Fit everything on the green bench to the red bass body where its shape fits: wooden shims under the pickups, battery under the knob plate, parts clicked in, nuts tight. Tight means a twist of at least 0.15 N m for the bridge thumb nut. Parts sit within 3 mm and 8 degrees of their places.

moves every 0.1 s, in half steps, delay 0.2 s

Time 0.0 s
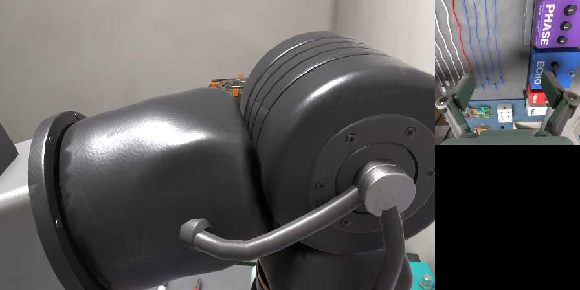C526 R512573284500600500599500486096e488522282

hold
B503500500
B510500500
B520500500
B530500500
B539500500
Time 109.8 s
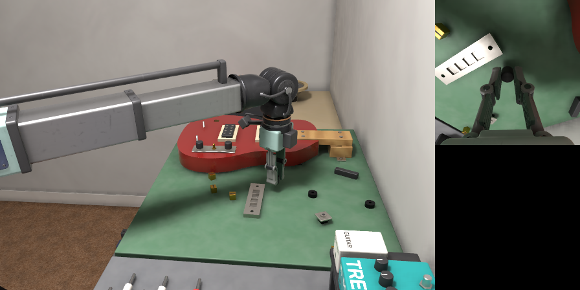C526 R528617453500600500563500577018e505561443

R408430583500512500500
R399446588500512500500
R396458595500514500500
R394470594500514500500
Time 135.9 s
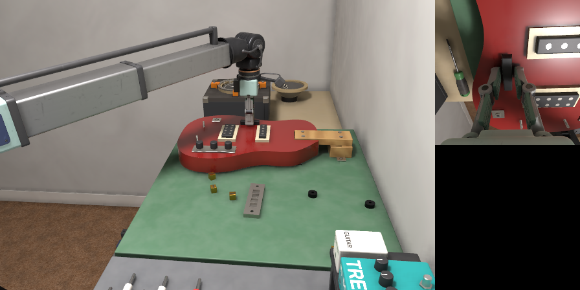C526 R519614529500600500486500401022e501558512

R500464482500498500500
R497460463500492500500
R497464437500480500500
R495474416500466500525
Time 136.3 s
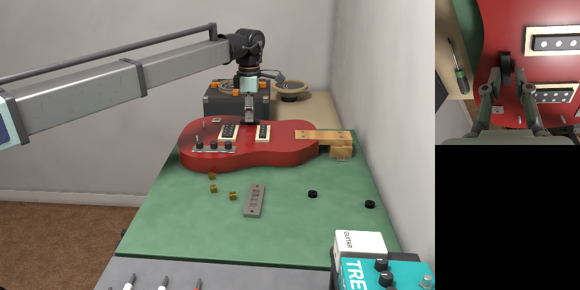C526 R519610527500600500487500401022e501554510

R497484403500456500500
R498490400500450500500
R497494402500448500500
R497496403500448500500
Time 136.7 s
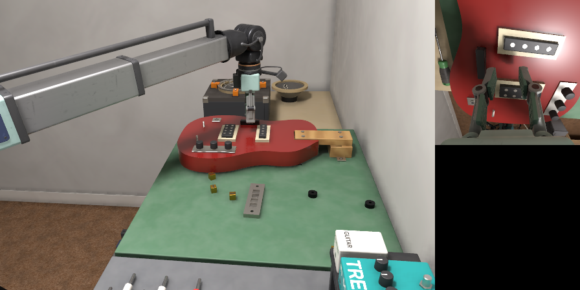C526 R518606513500600500508500400047e499551497

R497498402498448499500
R496500401498448499500
R496504401500448500500
R495504403500448500500
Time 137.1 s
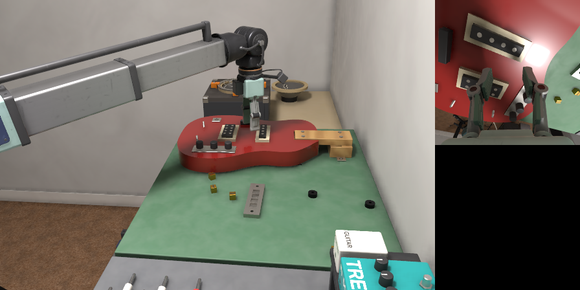C526 R518606497500600500536500407047e498551483

R497506403500448500500
R497506403500448500500
R497508402500448500500
R497510402500448500500
